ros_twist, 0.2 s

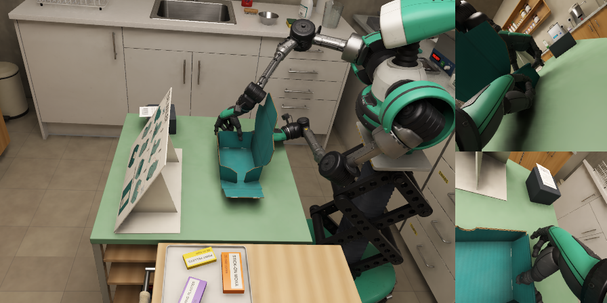R 560 -90 849, -12 6 -99, 89 -44 -13, 65, tips 16 -6 124, 21 99 125, 5 50 112, -12 47 111, -24 51 108. L 457 -95 792, 58 23 -78, -73 -29 -62, 0, tips 33 -78 94, 29 -110 122, 5 -41 64, -10 -37 59, -22 -37 54. Base. Camera 572 1133 1683, -1 -80 -60, -99 -5 9

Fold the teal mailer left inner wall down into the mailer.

right_twist: {linear: {x: 0.000, y: 0.000, z: 0.000}, angular: {x: 0.00, y: 0.00, z: 0.00}}
right_gripper: {position: 0.059}
right_thumb: {thumb_x: 0.000, thumb_y: 0.000, thumb_z: 0.000}
right_index: {index_x: 0.000, index_y: 0.000, index_z: 0.000}
right_middle: {middle_x: 0.001, middle_y: -0.030, middle_z: -0.031}
right_ring: {ring_x: 0.008, ring_y: -0.031, ring_z: -0.031}
right_little: {little_x: 0.009, little_y: -0.027, little_z: -0.015}
left_twist: {linear: {x: 0.000, y: 0.000, z: 0.000}, angular: {x: 0.00, y: 0.00, z: 0.00}}
left_gripper: {position: 0.000}
left_thumb: {thumb_x: 0.000, thumb_y: 0.000, thumb_z: 0.000}
left_index: {index_x: 0.000, index_y: 0.000, index_z: 0.000}
left_middle: {middle_x: 0.000, middle_y: 0.000, middle_z: 0.000}
left_ring: {ring_x: 0.000, ring_y: 0.000, ring_z: 0.000}
left_little: {little_x: 0.000, little_y: 0.000, little_z: 0.000}
cmd_vel: {linear: {x: 0.000, y: 0.000}, angular: {z: 0.00}}
